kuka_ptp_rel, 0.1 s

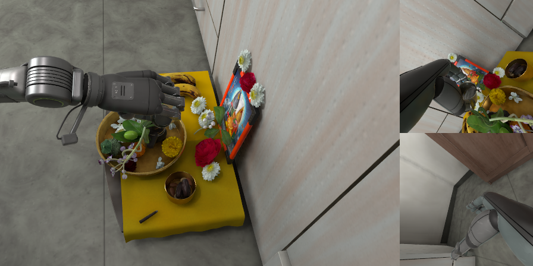R joints -26 22 133 -27 -49 153, 449 -467 335, 98 13 -12, 9 -94 -34, 114, tips 18 -13 147, 25 124 148, 5 125 149, -15 125 145, -33 123 122. L joints -10 32 115 10 -41 -2, 545 475 224, 45 32 -83, -88 27 -38, 44, tips 19 -25 148, 25 -87 149, 5 -87 149, -15 -82 145, -32 -84 130. Torso joints 173. Camera 502 21 803, 17 56 -81, 98 -17 9

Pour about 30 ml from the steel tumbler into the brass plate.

L: PTP_REL {A1 -0.45, A2 -1.22, A3 -0.30, A4 -2.47, A5 1.69, A6 -0.64}
L: GRIP(29.3)
